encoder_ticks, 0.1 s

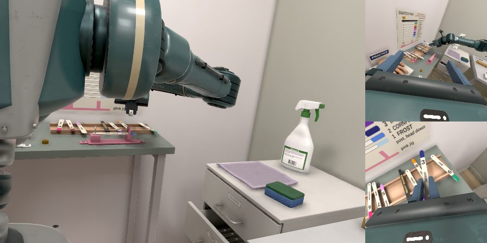R joints 63 57 -70 99 -146 62 62, 612 -332 94, 72 -15 -67, -20 -98 0, 14. L joints 18 21 5 136 -106 77 -13, 416 115 272, 53 -83 -18, -84 -54 4, 110. Torso joints 348. Camera -452 -138 318, 91 -34 -22, -32 -94 13
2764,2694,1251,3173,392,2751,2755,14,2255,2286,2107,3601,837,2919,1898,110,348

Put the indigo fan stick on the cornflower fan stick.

2762,2649,1255,3203,330,2889,2876,8,2255,2286,2107,3601,837,2919,1898,110,348
